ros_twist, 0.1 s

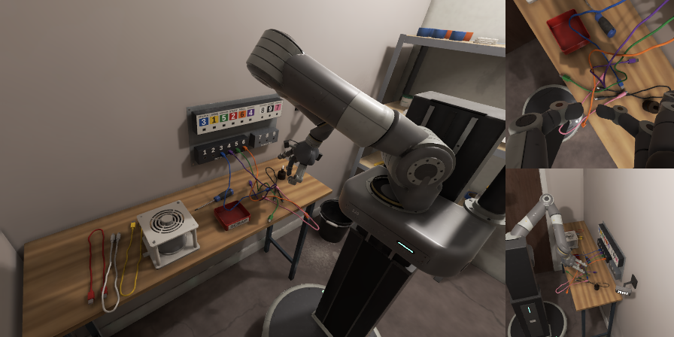R 24 -394 991, 27 -23 -94, -56 -83 4, 19, tips 0 -22 158, 30 123 158, 0 20 160, -30 124 158. Base. Camera 658 162 1562, -52 -66 -55, -81 58 7

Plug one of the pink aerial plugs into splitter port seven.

twist: {linear: {x: -0.108, y: -0.063, z: -0.076}, angular: {x: -0.35, y: -0.22, z: -1.14}}
gripper: {position: 0.019}
thumb: {thumb_x: 0.000, thumb_y: 0.000, thumb_z: 0.000}
index: {index_x: 0.000, index_y: 0.000, index_z: 0.000}
middle: {middle_x: 0.000, middle_y: 0.000, middle_z: 0.000}
ring: {ring_x: 0.000, ring_y: 0.000, ring_z: 0.000}
cmd_vel: {linear: {x: 0.000, y: 0.000}, angular: {z: 0.00}}
